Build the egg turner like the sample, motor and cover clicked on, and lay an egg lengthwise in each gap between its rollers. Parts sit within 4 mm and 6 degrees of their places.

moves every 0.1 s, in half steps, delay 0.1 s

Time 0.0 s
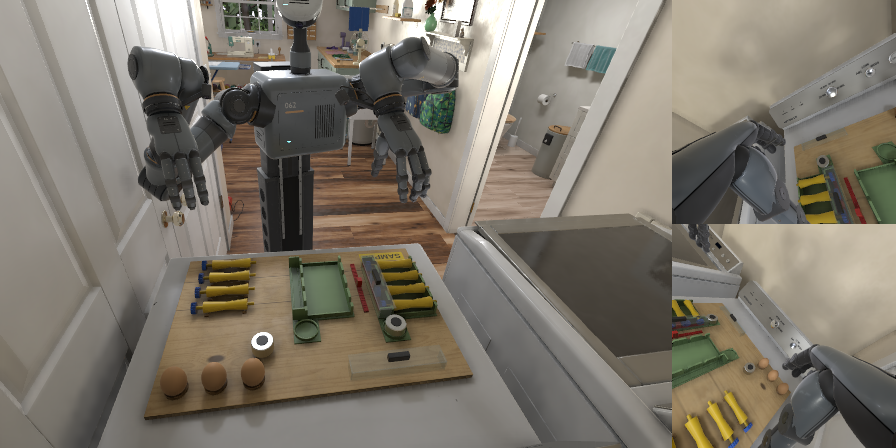C533 R433573401500600499547499412096t517487622i529606624m506607625r482607621e388601459 L532572411500600499453500588096t517513622i529394623m506393625r482393621e574534504

hold
R500496500 L500496500
R500484500e500484500 L500484500e500484500
R500470500e500470502 L500468500e500468500
R500456502e500458500 L500456502e500458500
R500448502e500452494 L500448502e498454500
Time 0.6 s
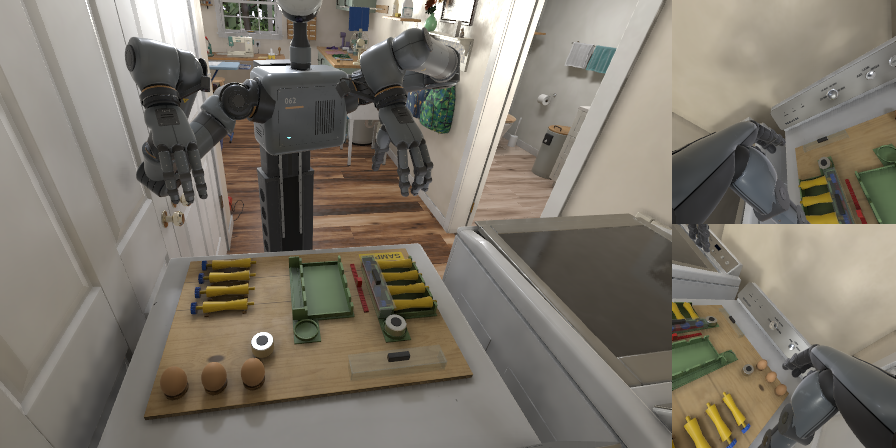C533 R433569401500600499547499412096t517487622i529606624m506607625r482607621e388598459 L532567411500600499453500588096t517513622i529394623m506393625r482393621e574531504

R500450502e500454496 L500452502e498456500
R500456500e500456498 L500456500e500458500
R500458500e500458500 L500460500e500460500
R500460500e500460500 L500460500e500460500
R500462500e500462502 L500462500e500462500
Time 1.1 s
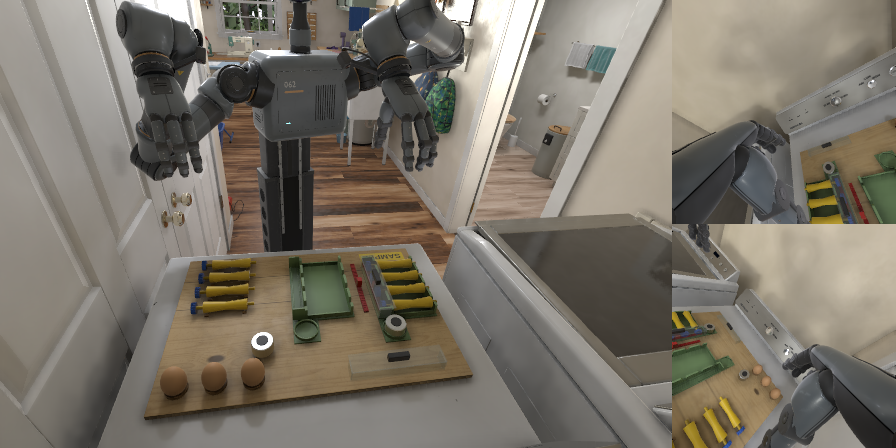C533 R433556401500600499547499412096t517487622i529606624m506607625r482607621e388585458 L531554411500600499453500588096t517513622i529394623m506393625r482393621e574519504

R500460500e500460500 L500458500e500460500
R500460502e500460500 L500460502e500460500
R500462502e500462500 L500462502e502460500
R500466500e500466504 L502468500e502462500
R500478500e500474508 L502478500e502470500
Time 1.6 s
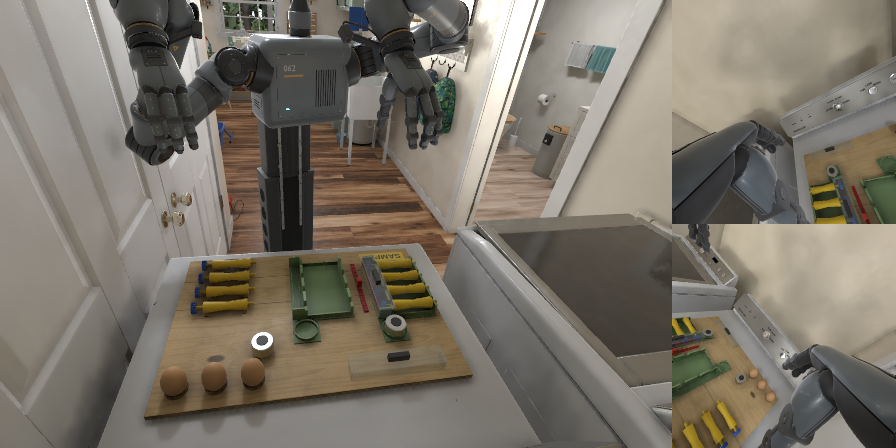C533 R432545402500600499547499412096t517487622i529606624m506607625r482607621e388575458 L531544411500600499453500588096t517513622i529394623m506393625r482393621e574508504

R502492500 L500492500
hold
hold
hold
hold
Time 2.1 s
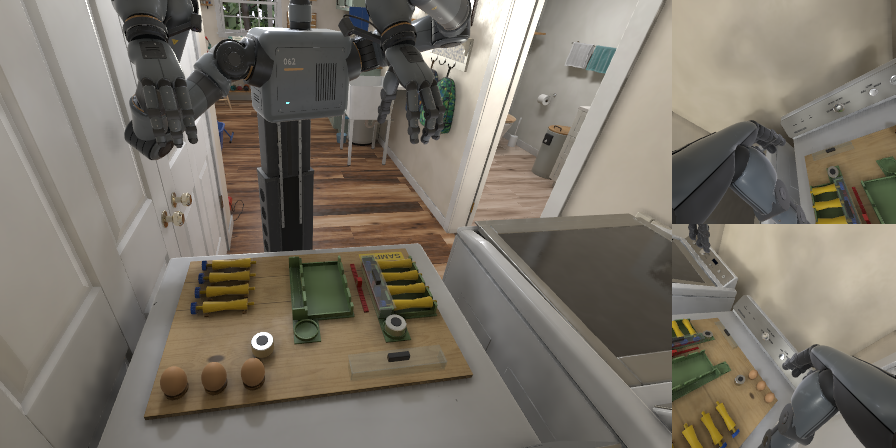C533 R433544401500600499547499412096t517487622i529606623m506607625r482607621e388571459 L531542411500600499453500588096t517513622i529394623m506393625r482393621e574505504

B500500501
B500500506
B500500515
B500500527
L506500502 B500500537
R506498501 B500500545
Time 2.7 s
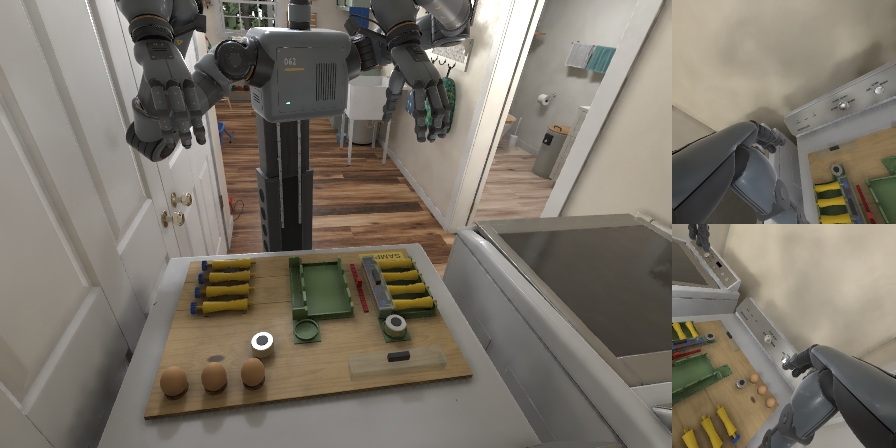C533 R438544400500600499551499414096t517487622i529606624m506607625r482607621e392571456 L536542413500600499450500587096t517513622i529394623m506393625r482393621e576505508

B500500552
R504498503 B500500559
L502498502 B500500565
B500500571
B500500576
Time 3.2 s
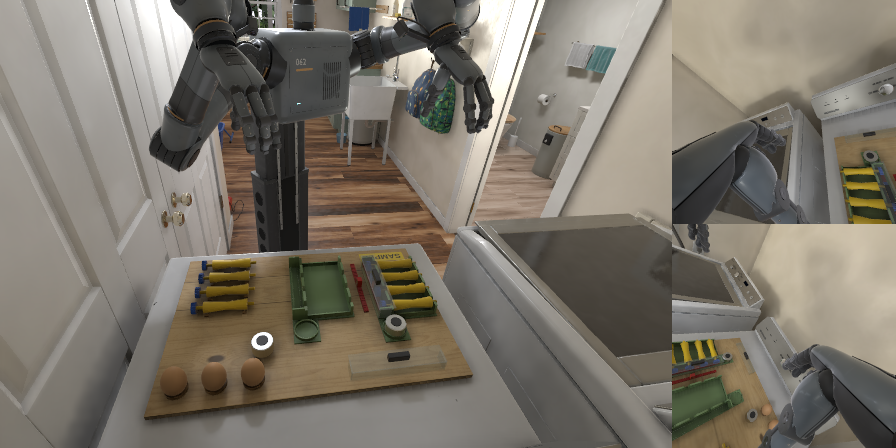C533 R469544397500600499567499426096t517487622i529606623m506607625r482607621e412571442 L563542430500600499434500575096t517513622i529394623m506393625r482393621e582505531

B500500580
R503498503 B500500581
L501500503 B500500583
B500500583
R499500502 B500500581
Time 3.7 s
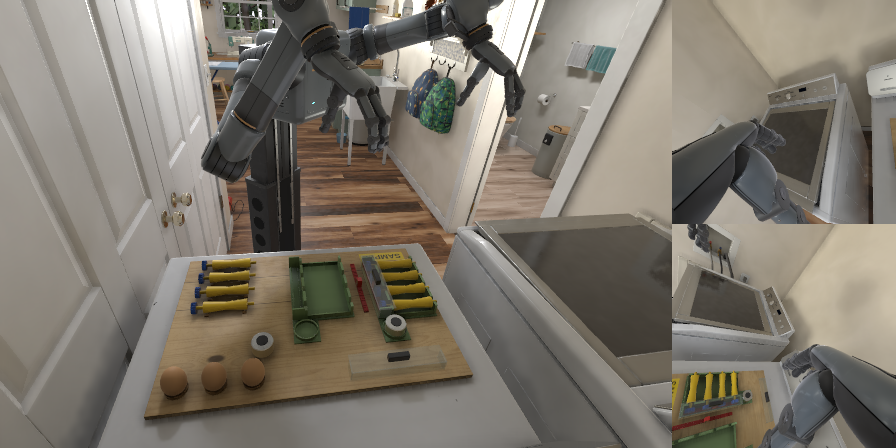C533 R514544404500600499586499448096t517487622i529606623m506607625r482607621e446571430 L594542463500600499415500552096t517513622i529394623m506393625r482393621e582505565

B500500578
B500500574
B500500569
B500500563
B500500557
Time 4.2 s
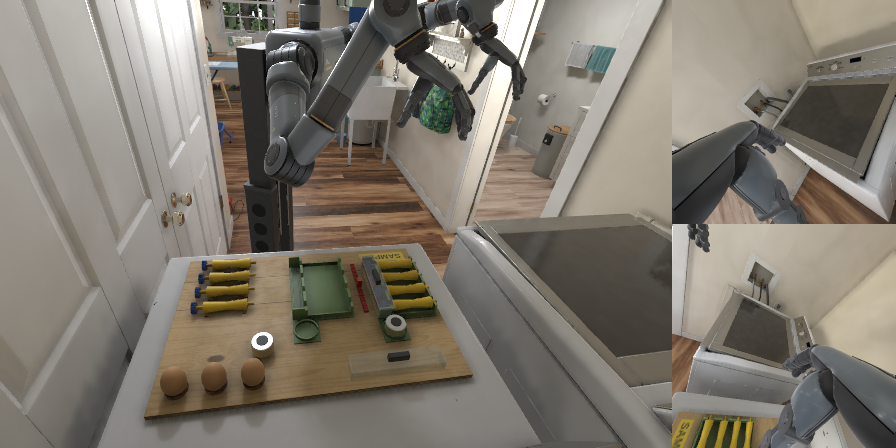C533 R553544422500600499597499475096t517487622i529606623m506607625r482607621e480571428 L613542502500600499403500526096t517513622i529394623m506393625r482393621e573505596

R498500497 L498498497 B500500549
B500500541
B500500531
R496500498 B500500522
L498500497 B500500512
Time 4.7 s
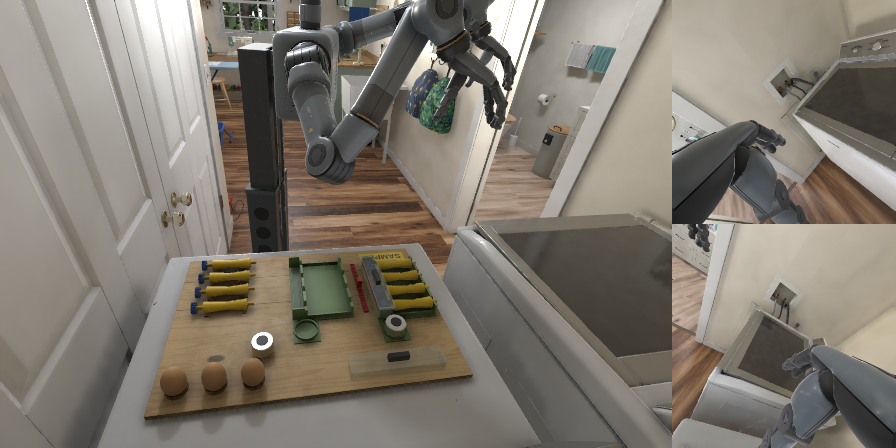C533 R573544438501600499600499491096t517487622i529606623m506607625r482607621e501571432 L619542526500600499400500510096t517513622i529394623m506393625r482393621e563505614

R496500497 B500500503
L498500496 B501500494
B502500485
B503500476
R501500497 L501500497 B504500467
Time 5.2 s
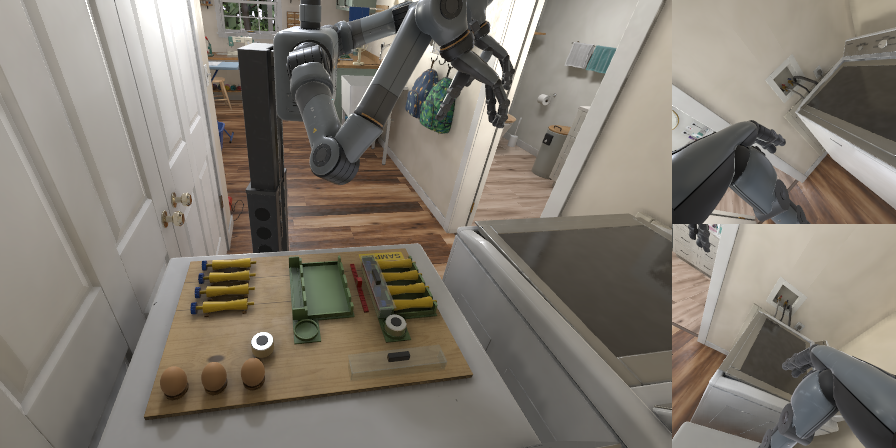C533 R575544440501600499600499493096t517487622i529606623m506607625r482607621e502571432 L619542529500600499400500507096t517513622i529394623m506393625r482393621e563505614

R500500496 L500500496 B506500460
B507500453
R498500497 B507500447
B508500441
L499498498 B509499435
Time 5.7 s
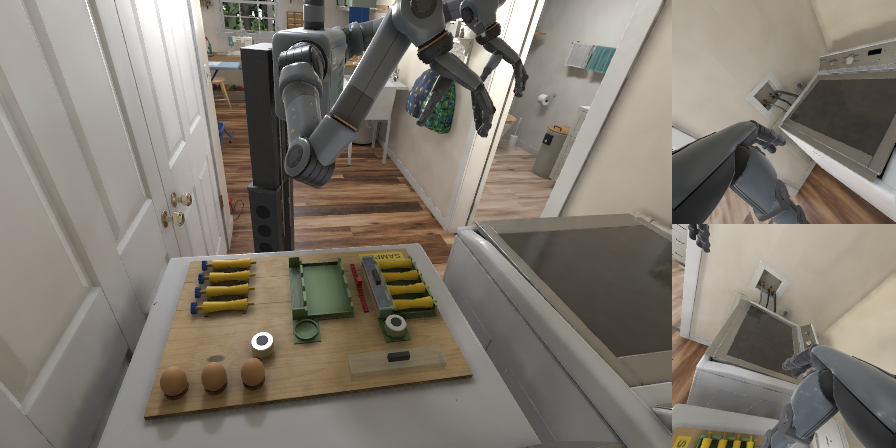C533 R559544423501600499597499477096t517487622i529606623m506607625r482607621e487571428 L617542504500600499403500523096t517513622i529394623m506393625r482393621e575505598

B510499429
R499500499 B510499425
L497500497 B511499423
B511499419
B511499417
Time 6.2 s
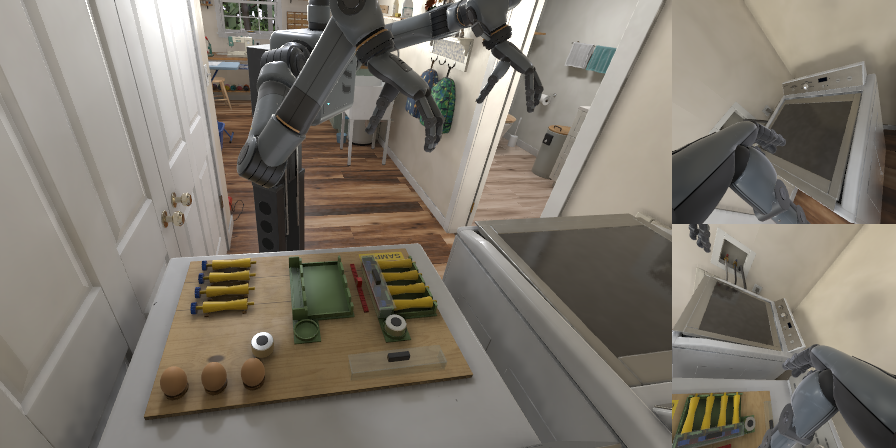C533 R532544405500600499589499455096t517487622i529606623m506607625r482607621e460571427 L607542470500600499411500545096t517513622i529394623m506393625r482393621e590505567

B511499416
B512499416
B512499416
B511499419
B511499422
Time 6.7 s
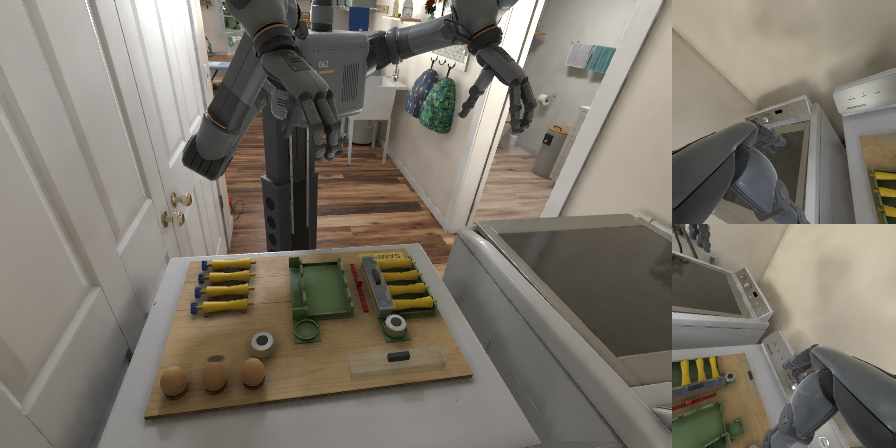C533 R486544391500600499569499428096t517487622i529606623m506607625r482607621e429571434 L579542426500600499431500573096t517513622i529394623m506393625r482393621e595505527

B511499424
B510499428
B509499433
B508499439
L502500502 B508499445
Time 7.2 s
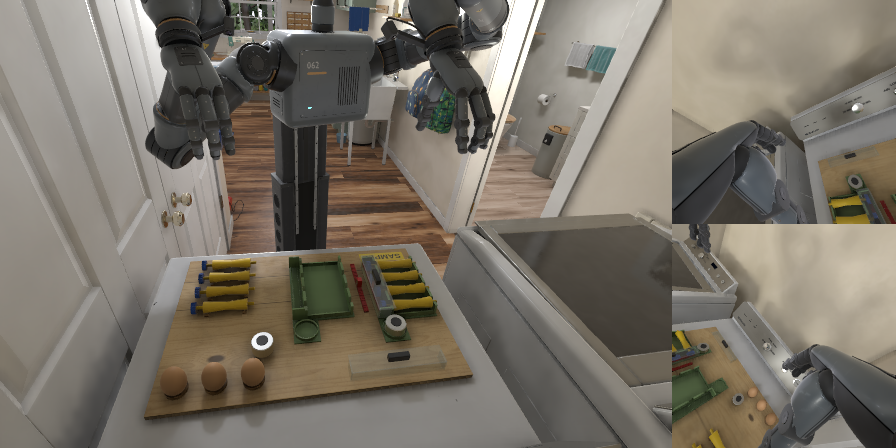C533 R447544391500600499546499411096t517487622i529606623m506607625r482607621e404571449 L546542399500600499454500589096t517513622i529394623m506393625r482393621e590505492

B507499452
B506499460
R504500500 B504499467
L504498502 B503499475
R502498502 B502499482
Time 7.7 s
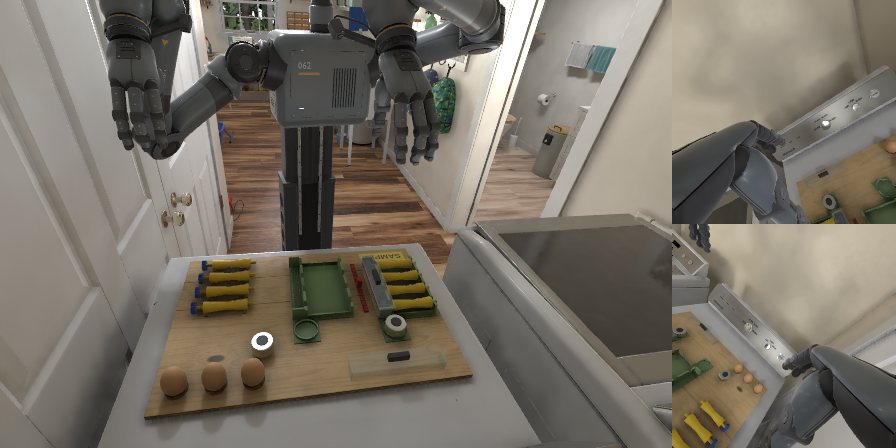C533 R424544396500600499530499405096t517487622i529606623m506607625r482607621e391571461 L523542387500600500470500595096t517513622i529394623m506393625r482393621e582505471

R504498501 L505498503 B501499491
R504498501
L502500502
hold
hold
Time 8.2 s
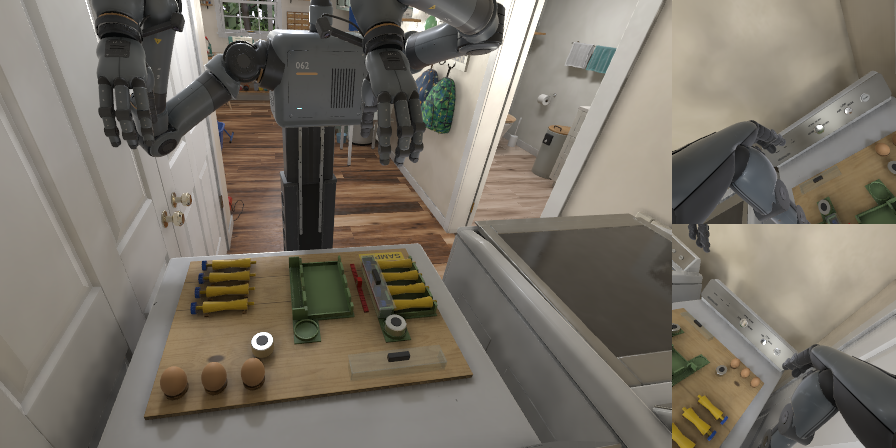C533 R420544398500600499527499404096t517487622i529606623m506607625r482607621e389571464 L519542386500600499473500596096t517513622i529394623m506393625r482393621e580505468

hold
B500500500
Rm500493500r500499500
Rm500467495r502480501
Rm500444474r504448488
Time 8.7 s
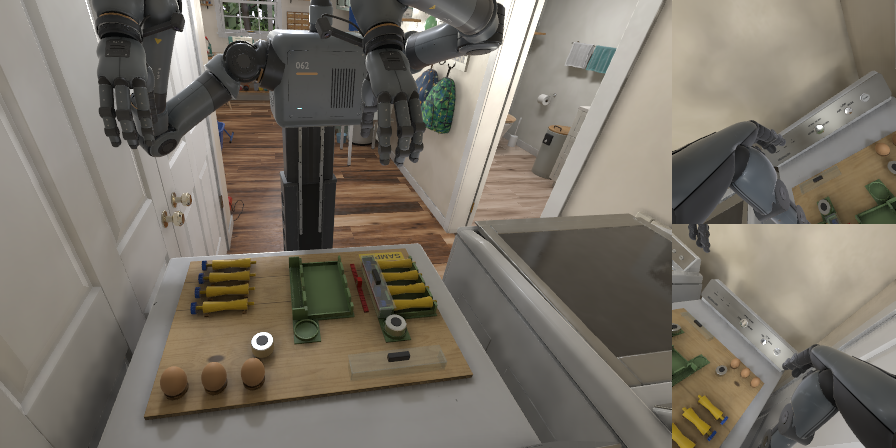C533 R420544398500600499527499404096t517487622i529606623m506606625r482607621e389571463 L519542386500600499473500596096t517513622i529394623m506393625r482393621e580505468

Ri500499500m500448458r505437458
Rm500470460r503457448
Rr501484459
Rm500497491
Rm500500495r500500494
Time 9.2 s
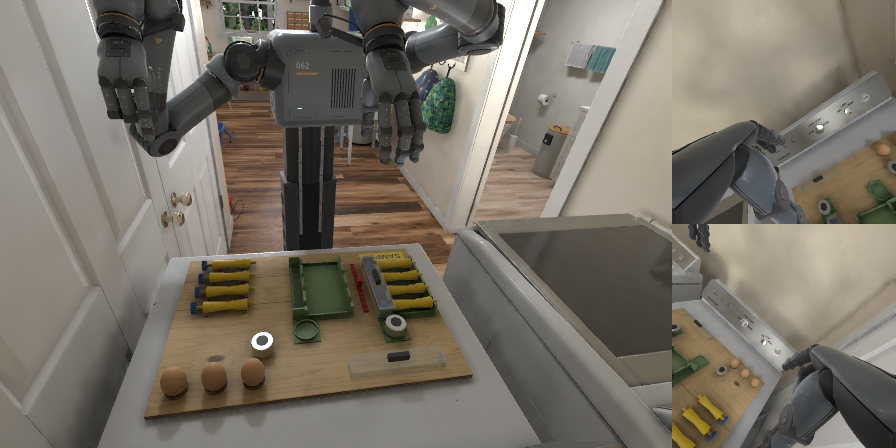C533 R420544398500600499527499404071t517487622i529605624m506544580r487540573e389571463 L519542386499600499473500596096t517513622i529394623m506393625r482393621e580505468

Rm500500496
R504504497502502500500
R509518490504506497500
R519536481507510495500e514518500
R530558473511514492500e524528498
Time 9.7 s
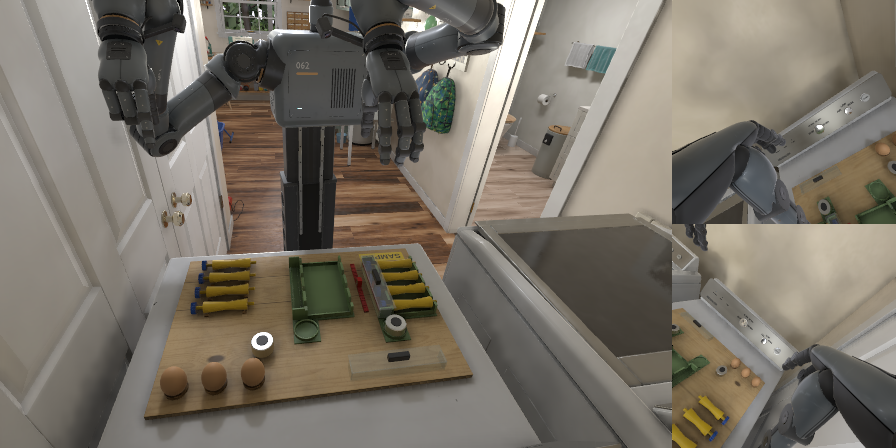C533 R421545397501600500525500403071t517487622i529605624m506544575r487540567e389572464 L519542386499600499473500596096t517513622i529394623m506393625r482393621e580505468

R545576466513520490500e531534501
R557594464514524490500e535538502
R571610466517526491500e543542505
R587622472517528493500e550546506
R605628483515528493500e557548511
